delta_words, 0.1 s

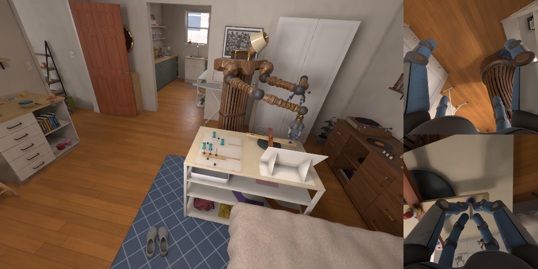R 939 846 1388, 1 100 0, 31 -1 -95, 24, tips 0 -22 179, 21 0 179, 0 22 179, -21 0 179. L 1245 711 2050, 0 100 0, 6 0 -100, 195, tips 0 110 179, 110 0 179, 0 -110 179, -110 0 179. Base. Camera 1790, 3 53 85, 100 -6 0

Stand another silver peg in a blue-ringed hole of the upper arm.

R up 9 open 1t500500500i500500500m500501500r500500500 L right 0 B500500500
